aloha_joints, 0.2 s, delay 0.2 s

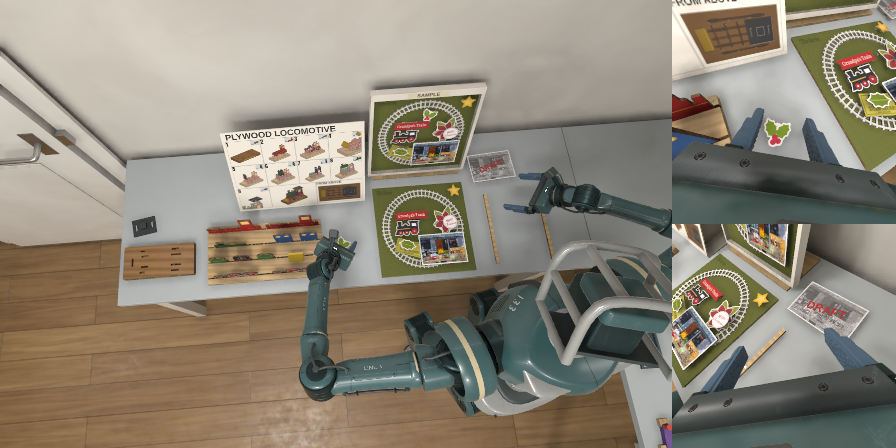R joints 27 75 -44 130 -121 42 14, 428 -217 108, 55 45 -71, 64 -77 1, 107. L joints 64 80 -90 100 -61 30 -54, 475 335 51, 47 -53 -71, -75 -66 -1, 55. Torso joints 382. Base. Camera 142 474 1398, 28 -9 -96, -34 -94 -1
[1.112, 1.388, -1.563, 1.742, -1.064, 0.522, -0.949, 0.50, 0.467, 1.312, -0.768, 2.267, -2.114, 0.734, 0.249, 0.97, 0.382, 0.000, 0.000, 0.000]

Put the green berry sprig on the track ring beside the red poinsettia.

[1.113, 1.388, -1.563, 1.743, -1.065, 0.522, -0.947, 0.50, 0.454, 1.434, -0.731, 2.223, -2.010, 0.652, 0.225, 0.97, 0.382, 0.000, 0.000, 0.000]
